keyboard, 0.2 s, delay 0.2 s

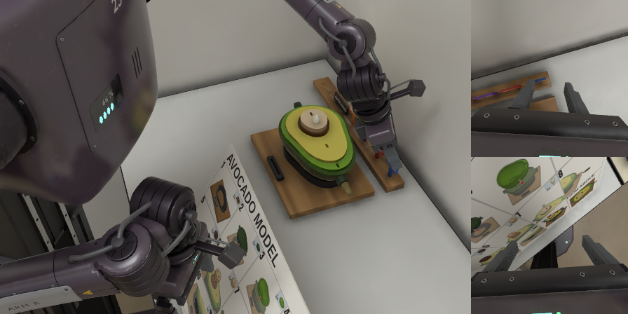R -100 757 449, 8 100 -3, -31 0 -95, 110. L 283 836 818, 43 90 1, -5 4 -100, 50. Base. Camera 955, -3 71 70, 100 5 0

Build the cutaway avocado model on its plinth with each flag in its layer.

L> d2 f10 w9 k1 q6 j4
